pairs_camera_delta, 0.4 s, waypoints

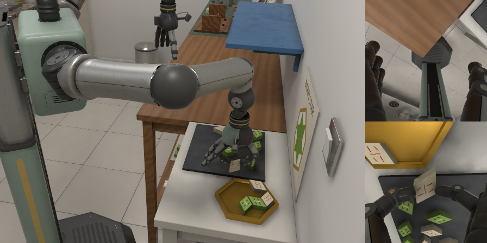R 164 133 1097, -1 86 51, -99 -9 14, 25, tips 0 -24 129, 23 95 136, 0 19 131, -23 90 139. L -57 -285 1374, -2 86 52, 37 49 -79, 126, tips 0 76 145, 23 -74 147, 0 -74 147, -23 -74 147. Base. Camera 741, 2 -86 -52

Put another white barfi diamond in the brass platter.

R: position x=+25 y=+47 z=-81 rotation rx=-0.1 ry=+14.1 rz=+8.1 grip=-15 thumb thumb_x=+0 thumb_y=+2 thumb_z=-1 index index_x=+0 index_y=+1 index_z=-1 middle middle_x=+0 middle_y=-3 middle_z=-2 ring ring_x=+0 ring_y=-1 ring_z=+1 | L: position x=+0 y=+0 z=+0 | base forward=+0 left=+0 turn_left=+0.0
